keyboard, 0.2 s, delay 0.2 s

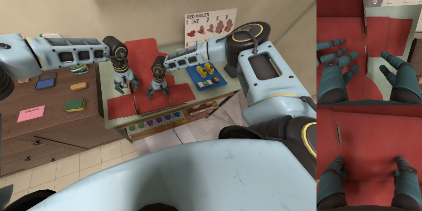R 17 557 398, 0 100 0, -94 0 -33, 112, tips 18 -66 131, 19 66 131, -19 66 131, -19 -66 131. L -146 455 358, 0 100 1, -96 0 -27, 50, tips 19 33 131, 19 -33 131, -19 -33 131, -19 33 131. Base. Head -17 61. Camera 572, 3 87 49, 100 -3 0

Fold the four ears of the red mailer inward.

R> x11 index 0 -1 -1 L> d2 f25 w1 x12 thumb 0 -3 -1 index 0 3 -1 middle 0 4 -1 ring 0 -4 -1
